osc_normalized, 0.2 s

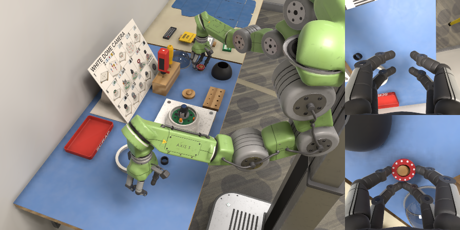R 479 -525 21, 0 1 -100, 60 80 1, 41, tips 18 -26 146, 18 31 147, -18 5 147, -18 -7 147. L 435 325 169, 0 0 -100, 26 97 0, 27, tips 19 22 147, 18 -22 146, -18 -21 146, -18 22 147. Base. Camera 195 798 1042, 21 -66 -72, -95 -32 2

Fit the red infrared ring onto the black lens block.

[0.004, 0.019, 0.111, 0.000, 0.000, 0.000, 0.60, 0.000, 0.000, 0.000, 0.000, 0.000, 0.000, 0.000, 0.000, 0.000, 0.000, 0.000, 0.000, 0.000, 0.000, 0.000, 0.000, 0.000, 0.000, 0.56, 0.000, 0.000, 0.000, 0.000, 0.000, 0.000, 0.000, 0.000, 0.000, 0.000, 0.000, 0.000, 0.000, 0.000, 0.000]
